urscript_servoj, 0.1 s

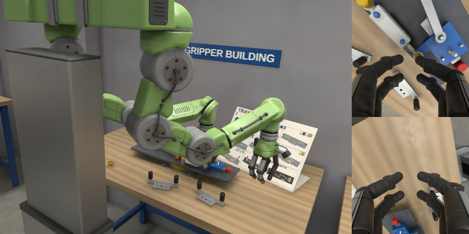R joints 30 -17 68 61 122 146 -68, 427 -399 1010, 0 1 -100, -94 34 0, 23, tips 19 -19 147, 18 19 147, -18 19 147, -18 -19 146. L joints -39 19 35 46 138 122 -47, 489 -129 956, 2 -1 -100, 72 -69 2, 18, tips 18 15 145, 18 -19 147, -18 -19 147, -18 19 147. Torso joints 836. Base. Camera -523 -623 1534, 80 51 -32, 55 -83 4
servoj([0.5268, -0.2979, 1.1854, 1.0604, 2.1291, 2.5425, -1.1907]) # right
rq_move(209) # right
set_thumb([0.019, -0.019, 0.147]) # right
set_index([0.018, 0.019, 0.147]) # right
set_middle([-0.018, 0.019, 0.147]) # right
set_ring([-0.018, -0.019, 0.146]) # right
servoj([-0.6747, 0.3278, 0.6134, 0.7950, 2.4013, 2.1304, -0.8290]) # left
rq_move(218) # left
set_thumb([0.018, 0.015, 0.145]) # left
set_index([0.018, -0.019, 0.147]) # left
set_middle([-0.018, -0.019, 0.147]) # left
set_ring([-0.018, 0.019, 0.147]) # left
set_torso([0.836])
set_base([0.000, 0.000, 0.0000])

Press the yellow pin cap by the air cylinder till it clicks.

servoj([0.5266, -0.2931, 1.1840, 1.0560, 2.1288, 2.5428, -1.1908]) # right
rq_move(208) # right
servoj([-0.6724, 0.3486, 0.5915, 0.7771, 2.4135, 2.1168, -0.8224]) # left
rq_move(204) # left
set_thumb([0.018, 0.022, 0.148]) # left
set_base([0.000, 0.000, -0.0002])
